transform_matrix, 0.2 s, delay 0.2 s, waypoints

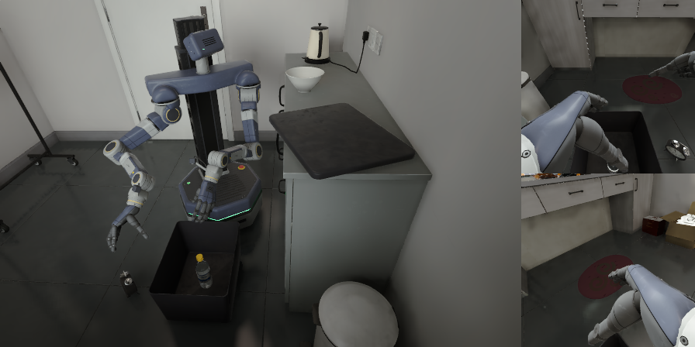R 578 -501 543, 71 4 -70, 6 -100 -1, 96, tips 15 -12 123, 21 106 124, 4 106 125, -13 107 122, -28 104 102. L 501 -240 531, -12 -57 -81, -98 21 0, 96, tips 15 13 123, 21 -105 124, 4 -107 126, -13 -107 121, -28 -103 103. Camera 1431 -327 1353, -74 32 -59, 42 91 -4
right matrix: 0.702 0.056 0.710 0.578 0.034 -0.998 0.045 -0.501 0.711 -0.007 -0.703 0.543; gripper: 0.096; thumb: 0.015 -0.012 0.123; index: 0.021 0.106 0.124; middle: 0.004 0.106 0.125; ring: -0.013 0.107 0.122; little: -0.028 0.104 0.102
left matrix: -0.170 -0.978 -0.119 0.501 -0.793 0.208 -0.573 -0.240 0.585 -0.003 -0.811 0.531; gripper: 0.096; thumb: 0.015 0.013 0.123; index: 0.021 -0.105 0.124; middle: 0.004 -0.107 0.126; ring: -0.013 -0.107 0.121; little: -0.028 -0.103 0.103

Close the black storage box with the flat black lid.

right matrix: 0.702 0.056 0.710 0.578 0.034 -0.998 0.045 -0.501 0.711 -0.007 -0.703 0.580
left matrix: -0.165 -0.979 -0.119 0.501 -0.792 0.204 -0.576 -0.240 0.588 -0.001 -0.809 0.567; index: 0.021 -0.106 0.125; ring: -0.012 -0.106 0.121; little: -0.028 -0.104 0.102
